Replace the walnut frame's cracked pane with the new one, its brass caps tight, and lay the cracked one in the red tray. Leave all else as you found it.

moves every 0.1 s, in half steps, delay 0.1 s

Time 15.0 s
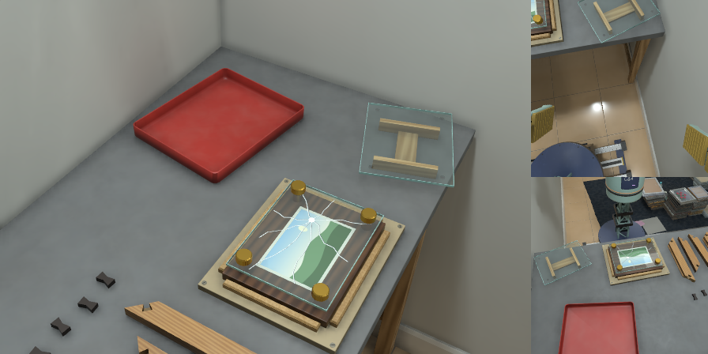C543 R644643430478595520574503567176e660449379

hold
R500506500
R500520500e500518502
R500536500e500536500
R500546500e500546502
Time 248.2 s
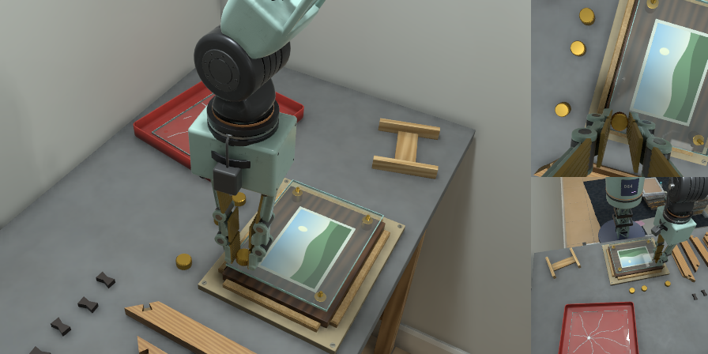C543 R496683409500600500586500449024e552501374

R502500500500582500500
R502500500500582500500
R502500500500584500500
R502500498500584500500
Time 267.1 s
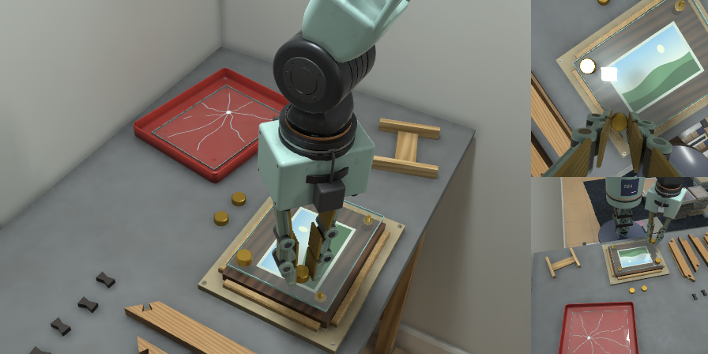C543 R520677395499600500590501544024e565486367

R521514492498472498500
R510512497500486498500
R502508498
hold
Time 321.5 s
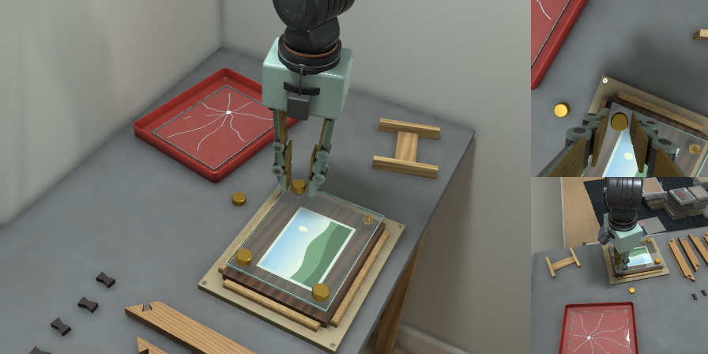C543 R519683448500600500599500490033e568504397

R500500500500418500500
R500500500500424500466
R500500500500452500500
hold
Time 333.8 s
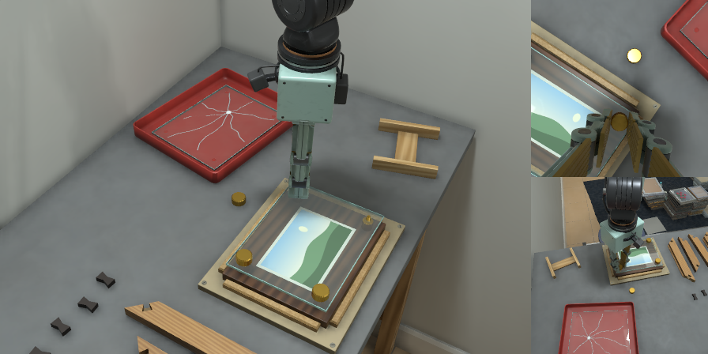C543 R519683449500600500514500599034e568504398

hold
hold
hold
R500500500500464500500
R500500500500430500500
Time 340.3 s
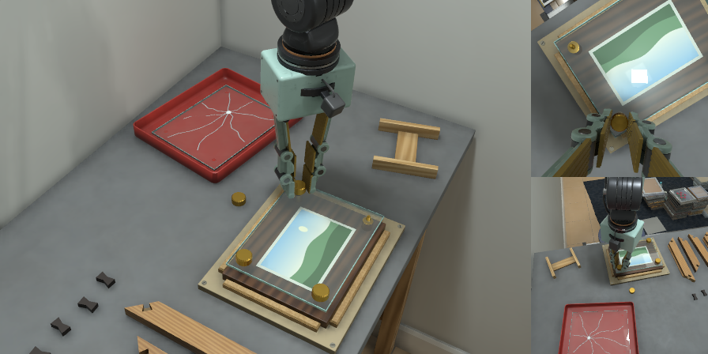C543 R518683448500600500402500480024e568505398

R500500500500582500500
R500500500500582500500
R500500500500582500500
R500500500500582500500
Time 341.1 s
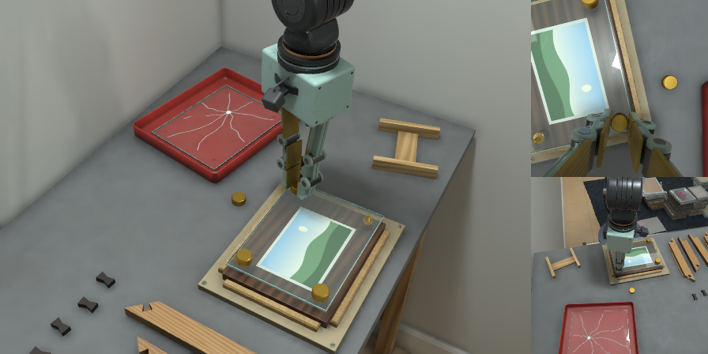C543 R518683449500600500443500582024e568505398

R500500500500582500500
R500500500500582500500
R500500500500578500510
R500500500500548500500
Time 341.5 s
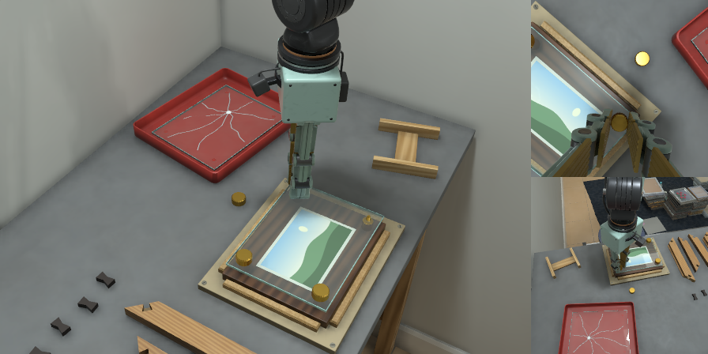C543 R518684449500600500501500600024e568505398

R500500500500516500500
R500500500500502500500
hold
hold
R500500500500464500500
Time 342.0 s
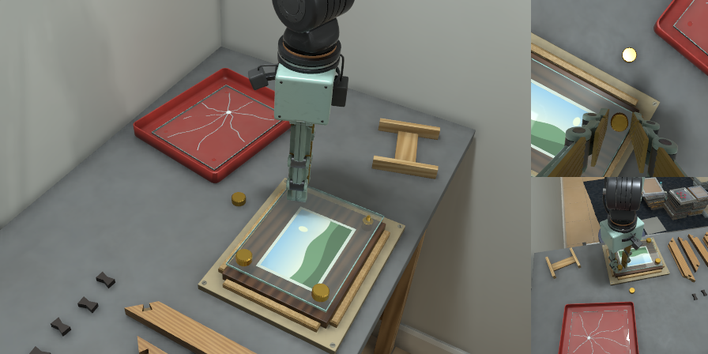C543 R518684449500600500516500599034e568505398

R500500500500430500500
R500500500500416500500
R500500500500416500500
R500500500500418500500
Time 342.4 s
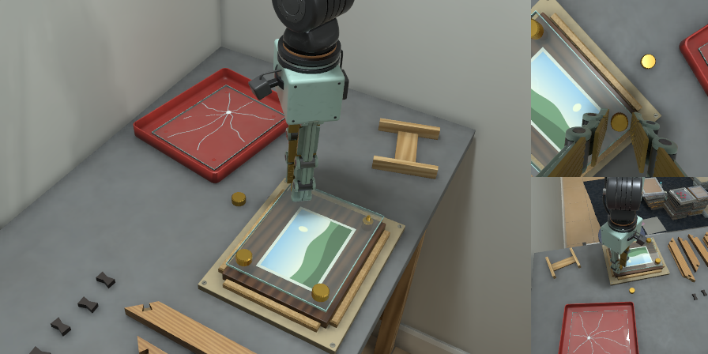C543 R518684449500600500467500594034e568505398

R500500500500418500500
R500500500500418500500
R500498500500416500500
R500498500500416500500
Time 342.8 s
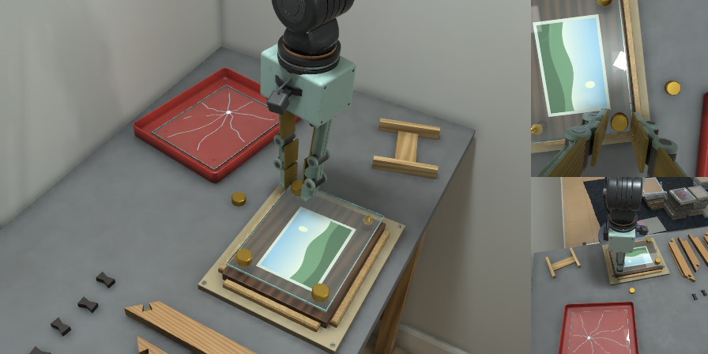C543 R518684449500600500418500558034e568505398

R500500500500418500500
R500502500500418500500
R500500500500418500500
R500500500500418500500
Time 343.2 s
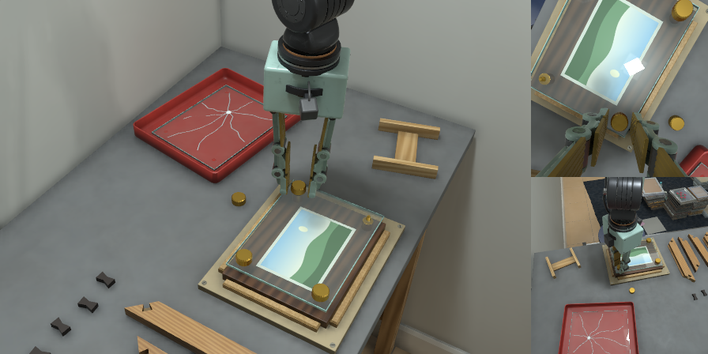C543 R518684449500600500400500499034e568504398

R500500500500416500500
R500500500500418500500
R500500500500418500500
R500500500500418500500
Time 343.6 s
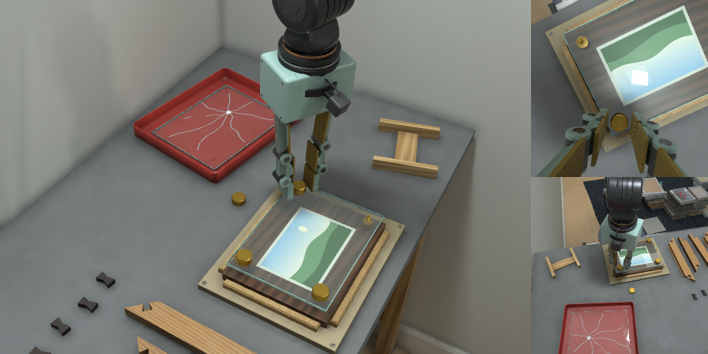C543 R518683449500600500415500448034e568504398

R500500500500418500500
R500500500500418500500
R500500500500416500500
R500500500500416500500
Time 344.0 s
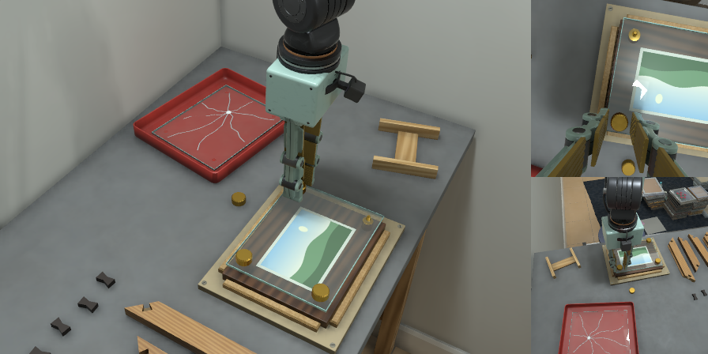C543 R519683448500600500461500408034e568504398

R500500500500418500500
R500500500500418500500
R500500500500418500500
R500500500500418500500
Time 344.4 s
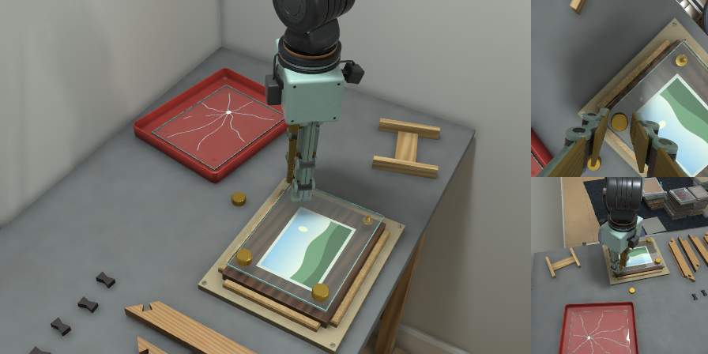C543 R518684448500600500530500405034e568504398

R500500500500418500500
R500500500500418500500
R500500500500418500500
R500500500500416500500
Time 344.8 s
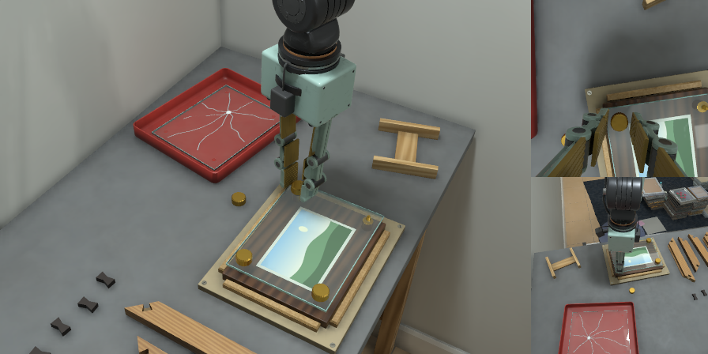C543 R519683448500600500580500440034e568504398

R500500500500416500500
R500498500500418500500
R500500500500418500500
R500500500500418500500
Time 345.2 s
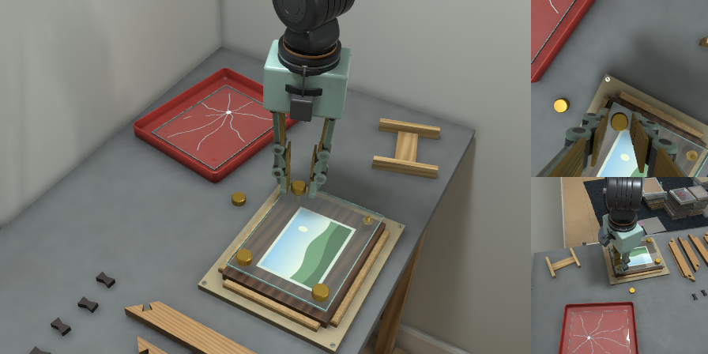C543 R518683449500600500600500497034e568504398

R500500500500422500466
R500500500500452500500
R500500500500484500500
R500500500
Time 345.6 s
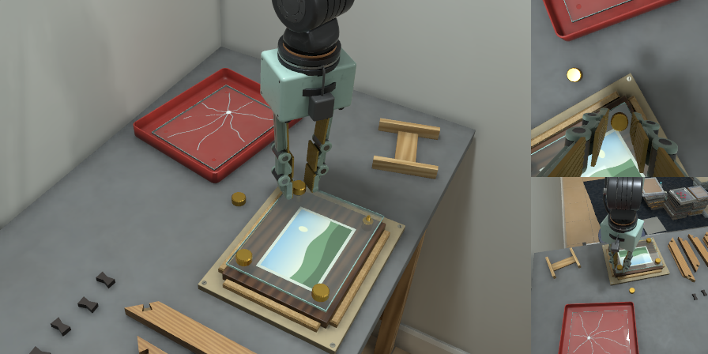C543 R518683448500600500591500541027e568504398

hold
hold
hold
hold
R500500500500534500500
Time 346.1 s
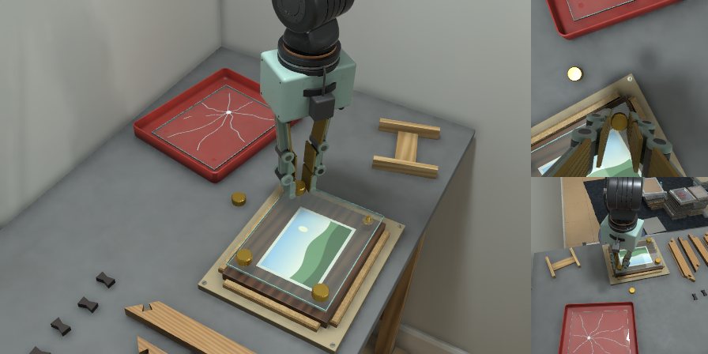C543 R518683448500600500591500541024e568504398

R500500500500568500500
R500500500500582500500
R500500500500584500500
R500500500500584500500
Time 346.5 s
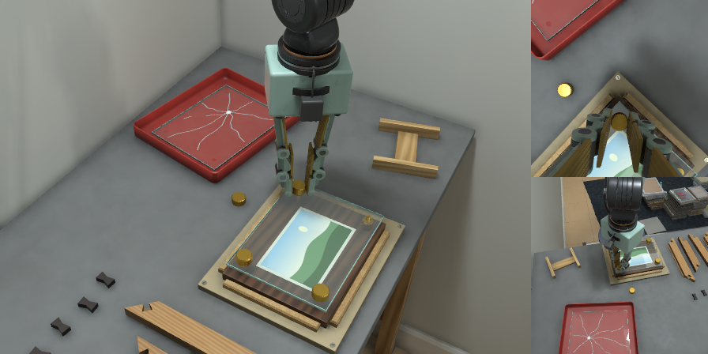C543 R518683448500600500600500494024e568505398

R500500500500582500500
R500500500500582500500
R500500500500582500500
R500500500500584500500
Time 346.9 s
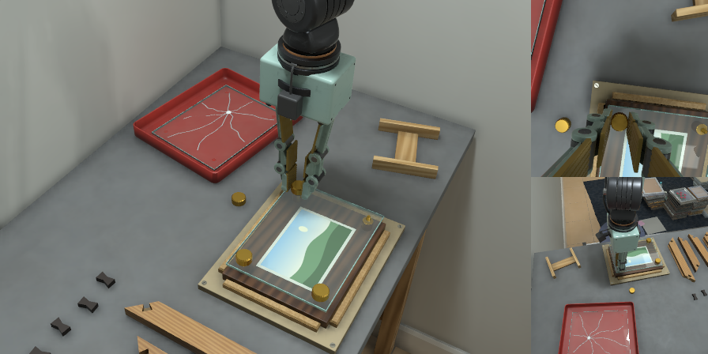C543 R518683449500600500582500443024e568505398

R500500500500584500500
R500500500500582500500
R500500500500582500500
R500500500500584500500
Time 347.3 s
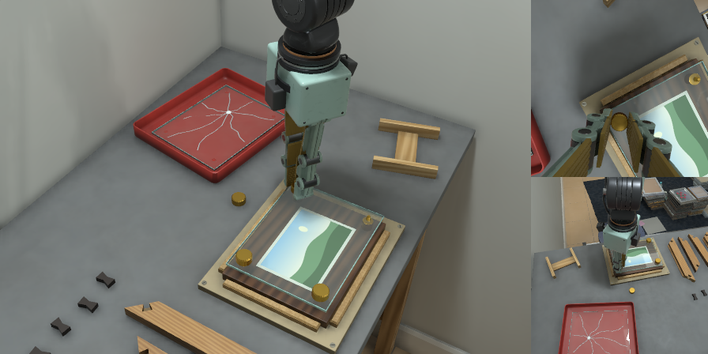C543 R518684449500600500527500404024e568505398

R500500500500584500500
R500500500500582500500
R500500500500582500500
R500500500500582500500
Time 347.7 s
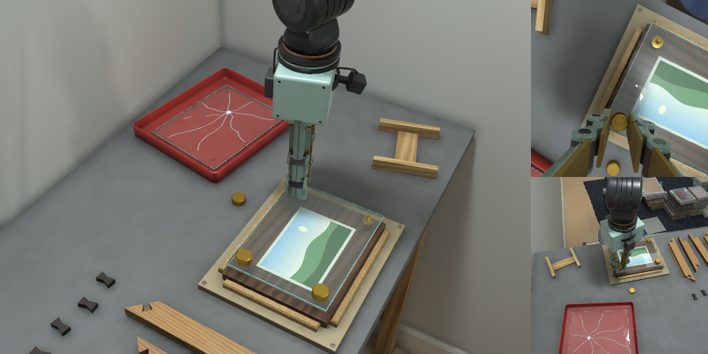C543 R518684449500600500472500404024e568505398

R500500500500582500500
R500500500500582500500
R500500500500584500500
R500500500500584500500
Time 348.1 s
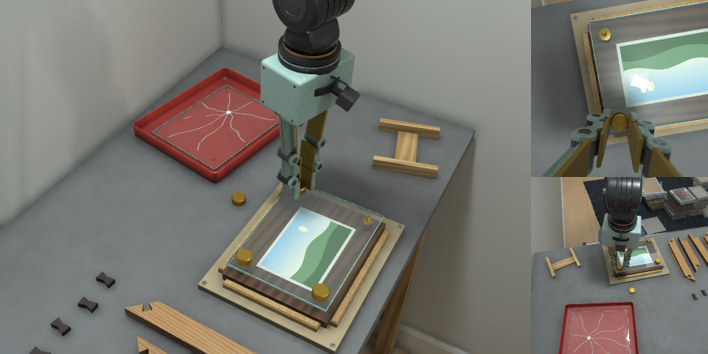C543 R518684449500600500417500444024e568505398

R500498500500582500500
R500498500500582500500
R500498500500584500500
R500498500500582498500
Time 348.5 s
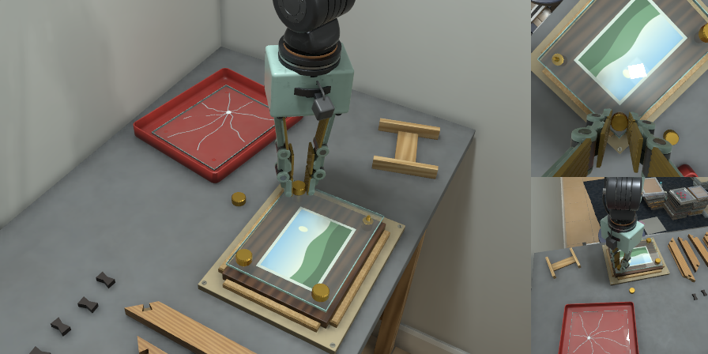C543 R518684449500600500400500503024e568505398

R500498500500582498500
R500498500500582500500
R500498500500584502500
R500498500500584500500
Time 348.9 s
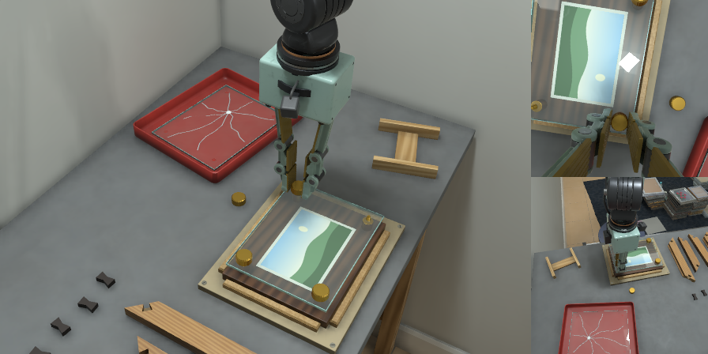C543 R519684449500600500420500560024e568505398

R500498500500584500500
R500498500500582500500
R500498500500584500500
R500498500500586500500
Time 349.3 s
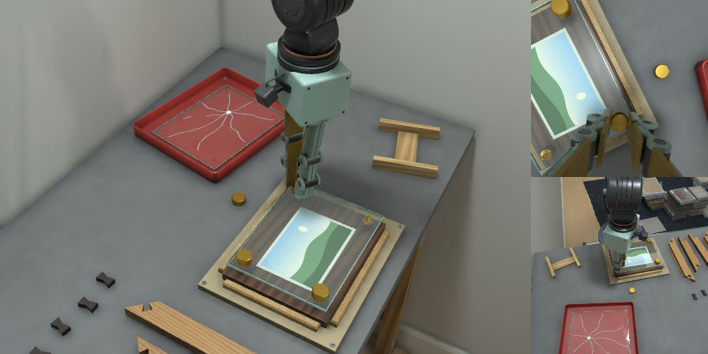C543 R519684449500600500469500595024e568505398

R500500500500580500500
R500500500502550500500
hold
hold
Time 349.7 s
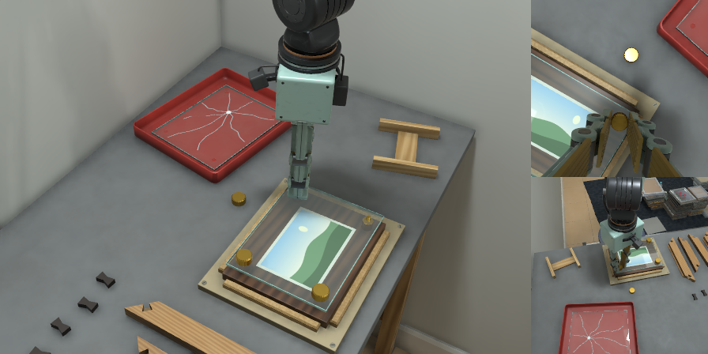C543 R519683449500600500515500599024e568504398

hold
R500500500500516500500
R500500500500528500500
R500500500500522500500
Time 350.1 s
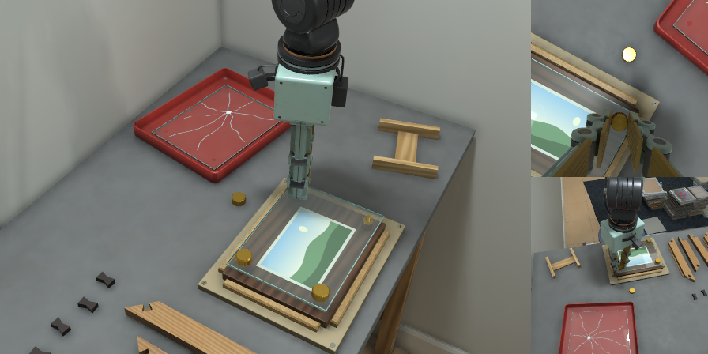C543 R519683449500600500521500598024e568505398

hold
hold
R500500500500504500519
hold
R500500500500502500500
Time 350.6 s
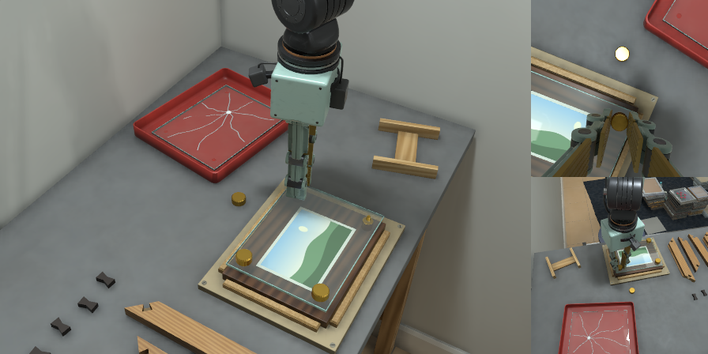C543 R519684449500600500527500596024e568505398

hold
hold
hold
hold
hold
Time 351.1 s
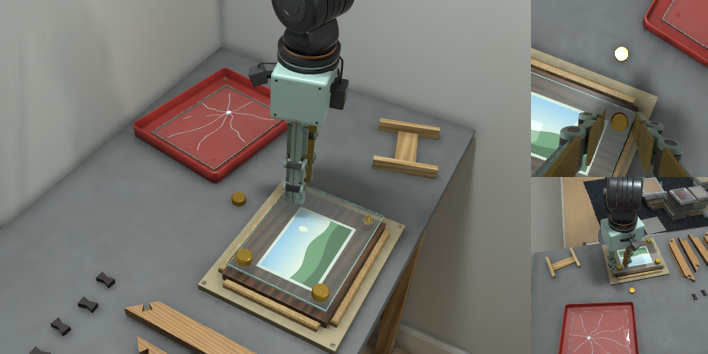C543 R519684449500600500528500596044e568505398

R500498500500496500500
R500496500500490500500
R500490500500476500500
R500486500500460500500
R498482500500442500500
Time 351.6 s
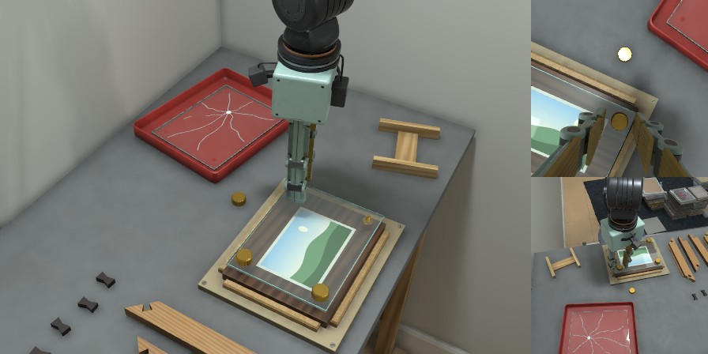C543 R518682449500600500515500599044e569503397

R494480502498430500500
R486480503498424500500
R478484504500422500500
R468490504500422500500
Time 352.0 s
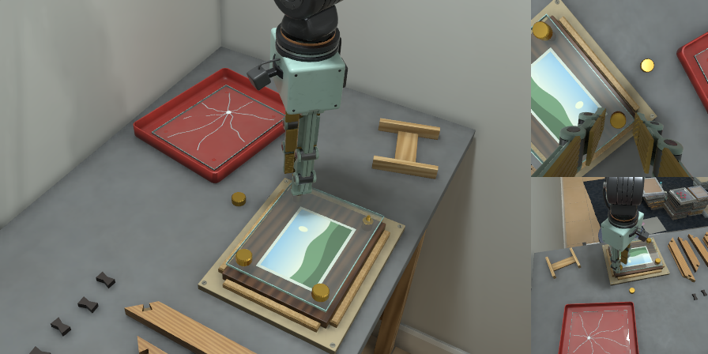C543 R516678449500600500464500593044e569502396

R459492507500424500500
R455496509500424500500
R453500509500424500500
R451502508500424500500
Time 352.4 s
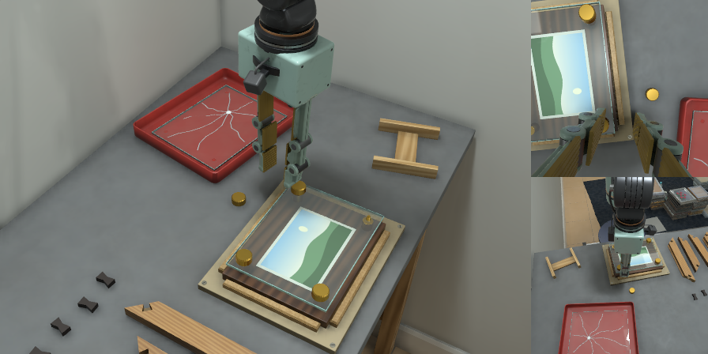C543 R508676450501600500418501558044e564506395

R453506507500424502500
R462512505500422502500
R469522508500422502500
R475528506500424502500
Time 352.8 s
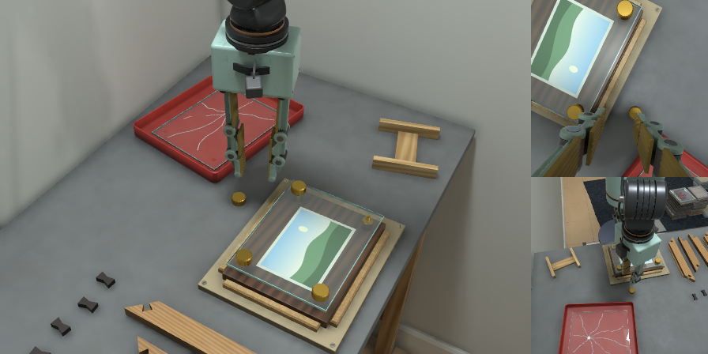C543 R499678452501600499400501504044e559511396

R480534502502424502500
R482536501502424502500
R484532503500428502500
R488528505500440502500
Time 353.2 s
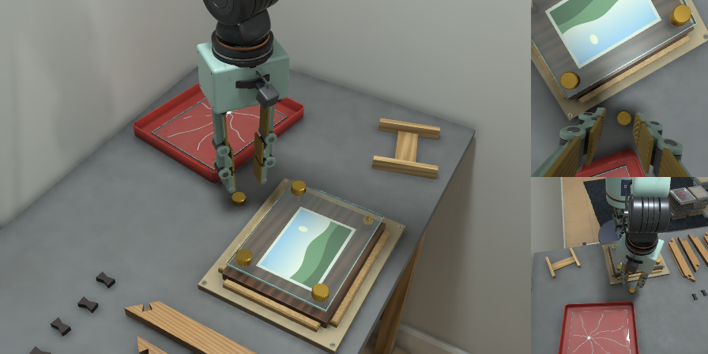C543 R494685453501600500414501449044e555518398

R490520501500456502500
R494510500502474502500
R498506500502488502500
R500502500
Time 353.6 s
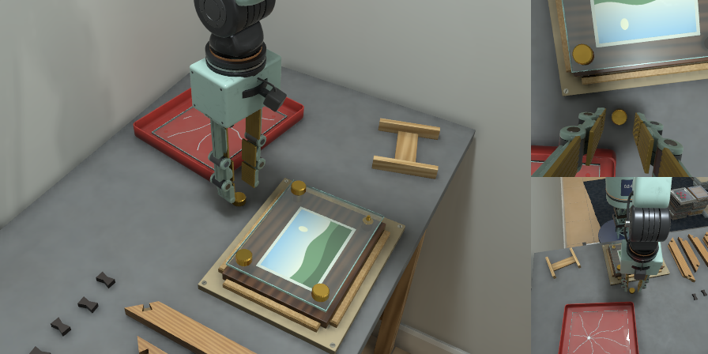C543 R492689453501600500432500427044e554520399

hold
hold
hold
R500504500
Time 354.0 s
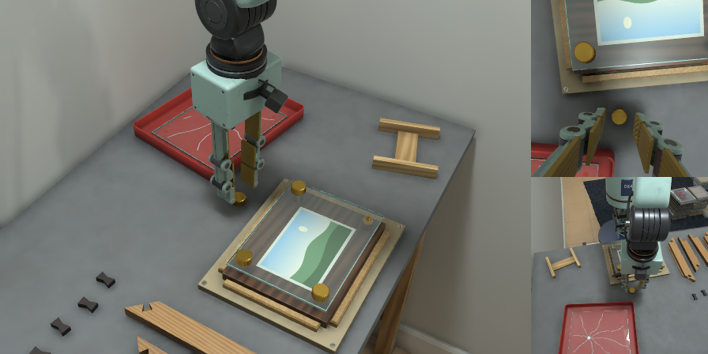C543 R492689453500600500433500426044e554520399

R502508500
R502516500
R502522500
R500524500
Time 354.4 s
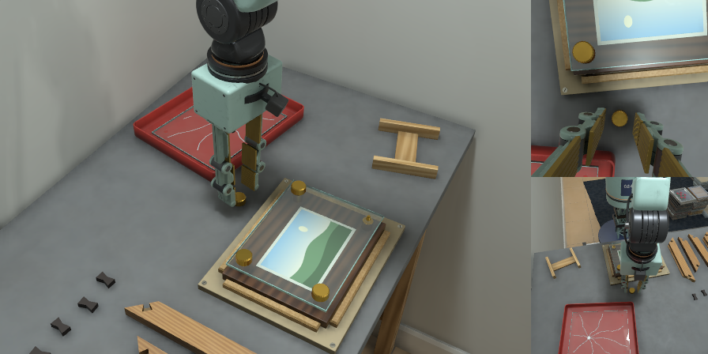C543 R493692453500600500432500426044e553521400

R500518500
R500510500
R500506500500500500460
R500504500500500500460
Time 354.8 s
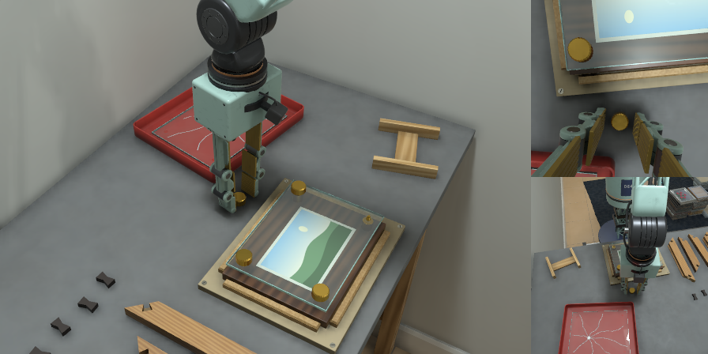C543 R493695453500600500432500426043e552523400

R500502500500500500460
R500500498500500500467
hold
R500500500
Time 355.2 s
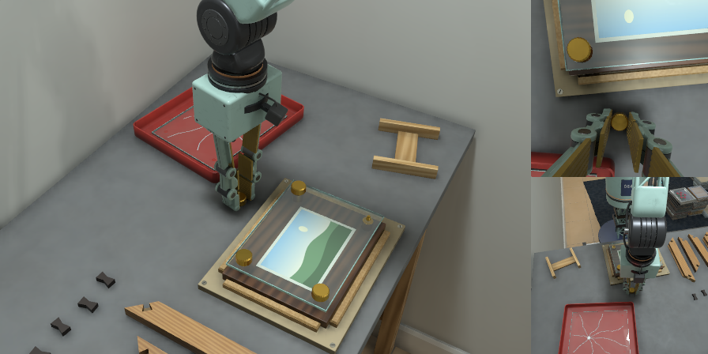C543 R493695453500600500432500426024e552523400

hold
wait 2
R500498500500496500500
R500494500500490500500
R500484500500476500500
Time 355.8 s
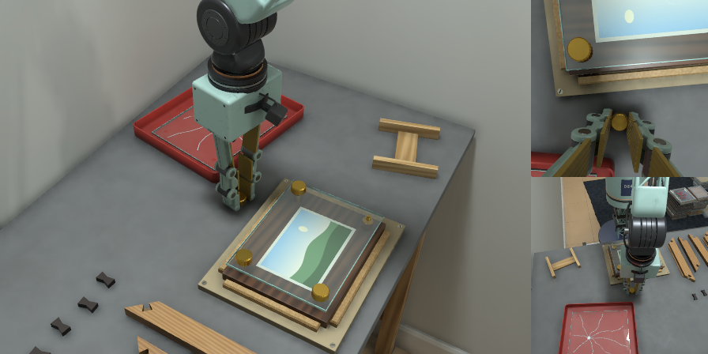C543 R493695453500600500434500425024e552523400

R502474498500460500500
R506462496500442500500
R512452495500430500500
R519446493498426498500
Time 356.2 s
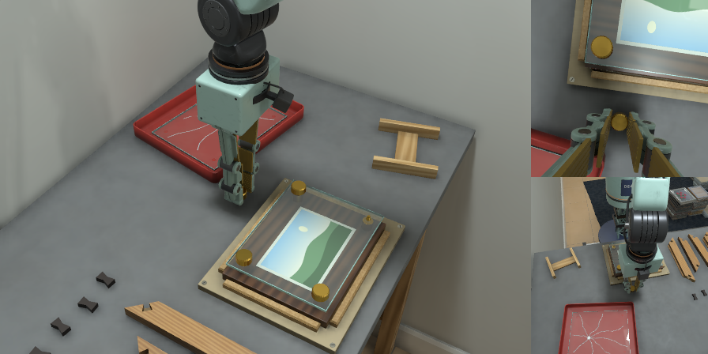C543 R494689453500600501463500407024e555517398

R527446492498424498500
R537456487498424498500
R545464483498424500500
R558478478498422498500
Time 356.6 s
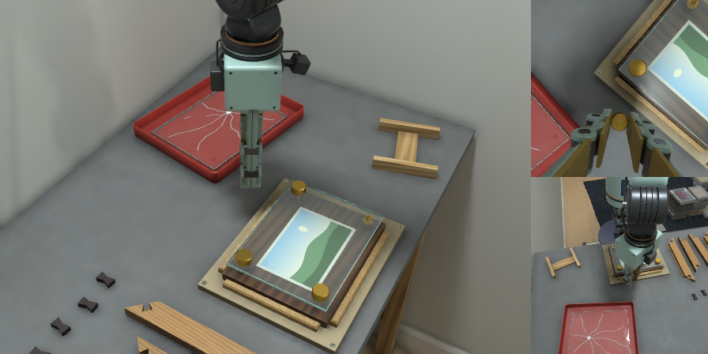C543 R500679450499600500519501402024e562507395

R570490475498422498500
R576498472498424498500
R578498472498424498500
R576498472500424496500
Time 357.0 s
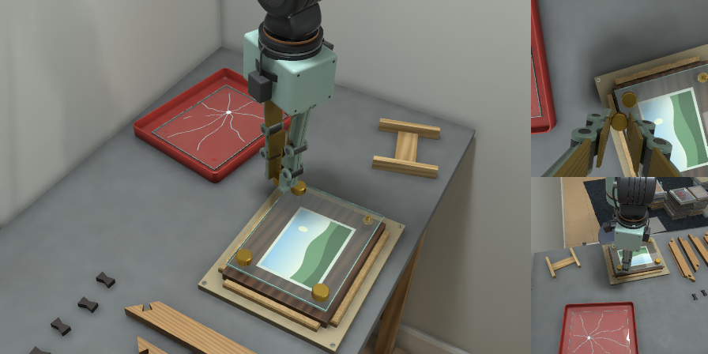C543 R515677445499600500570501429024e570499393

R578500472498424496500
R578500472498422496500
R576498472498424498500
R572500471498426498500
